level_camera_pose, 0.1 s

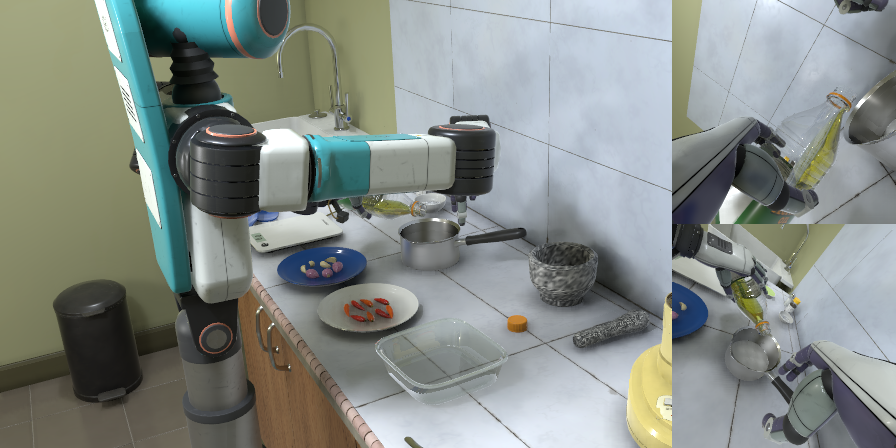R 202 601 1528, 0 100 0, 8 0 100, 55, tips 15 12 122, 24 83 123, 6 83 123, -9 32 79, -18 32 70. L 34 632 1743, 37 71 60, -66 65 -37, 68, tips 27 -6 125, 21 -92 122, 4 -85 124, -18 -79 123, -30 -102 98. Camera 756, -3 37 93, 100 9 0
R551650632500600500508500600055t500500500i500500500m500500500r500500500l500500500 L508658686537571560434565463068t500500500i500500500m500500500r500500500l500500500

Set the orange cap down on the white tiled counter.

R551650632500600500507500600056r500500499l500500501 L508657686537571560433565464053t493439480i501520501m501523495r505523496l501500500
